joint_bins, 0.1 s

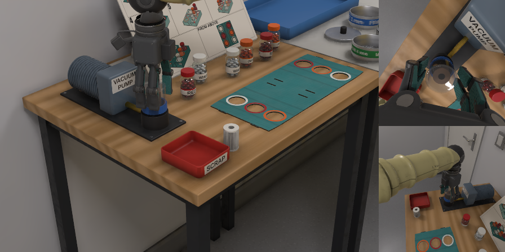R joints 107 8 61 59 -62 -77 -164, 934 47 80, 0 0 -100, 48 -88 0, 67. Torso joints 582. Camera -10 778 697, 65 -57 -51, -67 -74 -3

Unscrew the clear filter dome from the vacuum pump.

130 127 123 128 133 130 162 153 128
